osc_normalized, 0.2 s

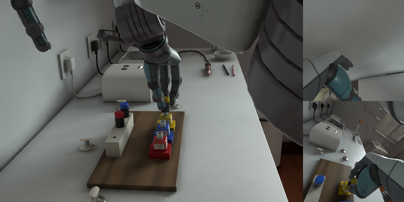R 494 -256 97, -4 -3 -100, -68 -73 5, 12, tips 21 42 153, 34 74 154, 9 76 154. L 819 -22 310, 0 0 -100, -100 0 0, 119, tips 22 14 152, 30 -130 154, 6 -130 154. Camera 702 543 408, -20 -91 -35, -97 23 -4

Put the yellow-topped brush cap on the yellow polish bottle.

[-0.001, 0.003, -0.010, 0.008, -0.002, 0.208, 1.00, 0.000, 0.000, 0.000, 0.000, 0.000, 0.000, 0.000, 0.000, 0.000, 0.000, 0.000, 0.000, 0.000, 0.000, 0.000, -1.00, 0.000, 0.000, 0.000, 0.000, 0.000, 0.000, 0.000, 0.000, 0.000]
